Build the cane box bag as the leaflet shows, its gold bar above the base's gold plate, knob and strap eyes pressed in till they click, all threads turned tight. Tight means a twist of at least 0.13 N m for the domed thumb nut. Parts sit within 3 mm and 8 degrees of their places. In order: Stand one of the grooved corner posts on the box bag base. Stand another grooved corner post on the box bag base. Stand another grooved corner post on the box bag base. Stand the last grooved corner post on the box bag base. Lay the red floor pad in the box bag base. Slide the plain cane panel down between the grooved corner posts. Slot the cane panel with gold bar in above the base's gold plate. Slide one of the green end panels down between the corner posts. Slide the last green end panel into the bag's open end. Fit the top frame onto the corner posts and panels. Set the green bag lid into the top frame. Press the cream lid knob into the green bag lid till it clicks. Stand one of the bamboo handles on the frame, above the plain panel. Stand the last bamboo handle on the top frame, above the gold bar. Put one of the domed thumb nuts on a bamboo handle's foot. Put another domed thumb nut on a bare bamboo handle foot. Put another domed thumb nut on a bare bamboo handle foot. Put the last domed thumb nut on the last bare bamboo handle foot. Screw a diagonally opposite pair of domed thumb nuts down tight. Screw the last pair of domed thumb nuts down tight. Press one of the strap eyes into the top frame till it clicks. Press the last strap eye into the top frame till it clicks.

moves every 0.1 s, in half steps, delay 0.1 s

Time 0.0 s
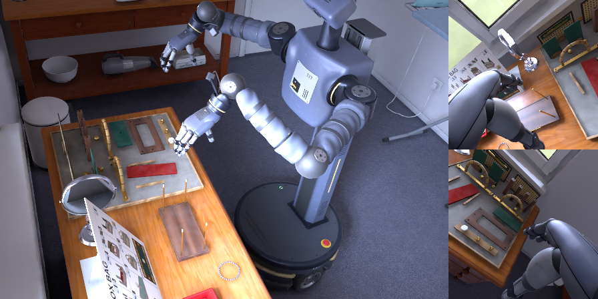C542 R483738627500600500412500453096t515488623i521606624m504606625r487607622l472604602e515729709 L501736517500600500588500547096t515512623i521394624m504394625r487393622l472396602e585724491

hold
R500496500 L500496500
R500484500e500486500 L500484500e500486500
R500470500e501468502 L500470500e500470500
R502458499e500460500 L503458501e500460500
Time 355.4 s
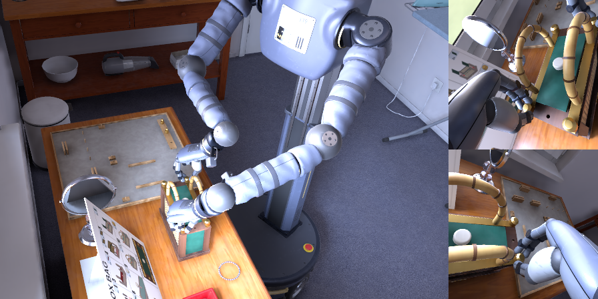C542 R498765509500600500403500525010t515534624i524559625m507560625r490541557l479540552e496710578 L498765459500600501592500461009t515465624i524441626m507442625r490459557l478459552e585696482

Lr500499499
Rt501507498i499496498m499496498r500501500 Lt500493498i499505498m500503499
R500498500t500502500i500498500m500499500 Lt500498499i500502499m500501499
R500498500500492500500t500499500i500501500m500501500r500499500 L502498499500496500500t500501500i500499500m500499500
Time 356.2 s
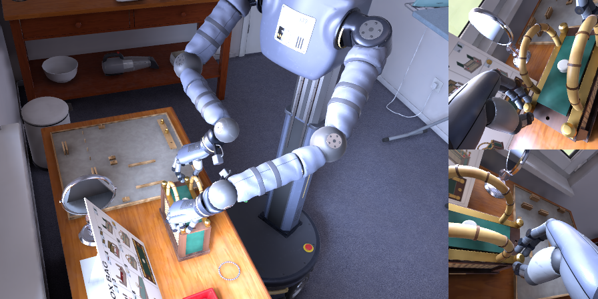C542 R498765509500600500401500488017t515531624i524562626m507563625r490541557l478541551e487708586 L498765459501600500599499483015t515469625i525437626m506440626r490459557l478458551e593699480

R500500500499444498500i500502500r500500503l500499501 L501500502500426500500t500502500r500501504l501502505
R501500502500444500500t500499500r500499504l501498505 L499500503500424500500i499500500r500500507l501503504
R498498501500440500500m500501500r500501505l500499504 L498500501500424500500r500500505l500502504
R498500501499436498500t500499500r500500505l500499503e457468536 L498500501500420500500l500501504
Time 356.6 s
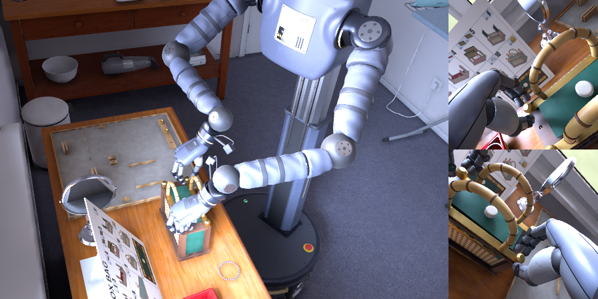C542 R498765509500600500416500446019t515530624i524564626m506564625r490540560l479540554e478703593 L498765459500600501593499537022t515471625i523434626m506435626r490460563l479460556e598705483

R499500503499424498500t500499500r500500504l500500502 L498500501499408498500r500500502l500500502
R501500502499424498500i500501500r500499503 L498500501497410499500l500500502
R500500500499456498500l501500502 L498500501497446499500
Rr500500501l501499502 L502502499499482498500
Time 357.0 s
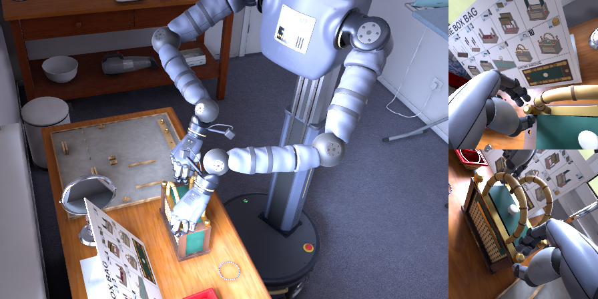C542 R497765510500600500454500411021t515529624i524565625m506565625r490540565l478540557e471696600 L497765460499600500555500584021t515472625i523435626m506435626r490460566l478461559e591710491

R504500498500498500500r500500501l500500502
hold
Rl500500501 L501500502500500500500
R498500501
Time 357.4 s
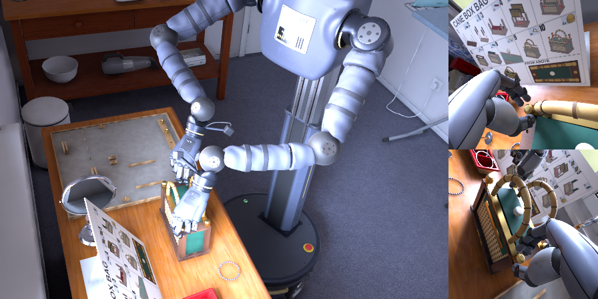C542 R498765509500600500456500410021t515529624i524565625m506565625r490540566l478539559e470696600 L498765459500600500552500585021t515472625i523435626m506435626r490460566l478461560e591710491

Rt500504500i500495500m500495500 Lt500494500i500507500m500506500
L498500501500498500500
Ri500495500m500495500 Lt500494499i500508499m500506499
Rt500498500i500495500m500495500 L500500500t500499499i500508499m500506499
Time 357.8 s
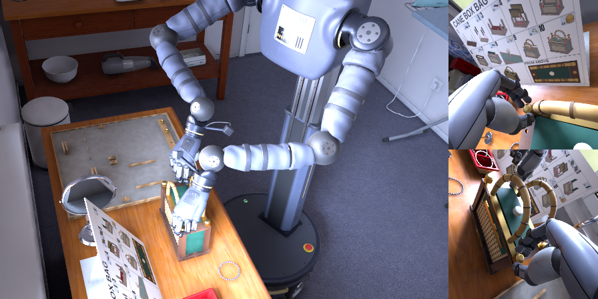C542 R498765509500600500456500410014t515532624i524560625m506561625r490540566l479539559e470696600 L497765459500600500551500586013t515468625i523441626m506440626r490460566l478461560e591710492

Rt500498500i500494500m500499500 Lt501495499i500503499m500502499
Rt500502499i499499499m500499499 Lt501490498i499504498m500502499r500500499l501500499
R501502502500512500500t501508498i499498498m500497498r500500498l500500499e504502494 L501500502500514500500t501485496i499505498m500503498r500500497l501500497
R501502502500546500500i499498498r500500497l501500497 L503500501500556500500i499506498m500504498
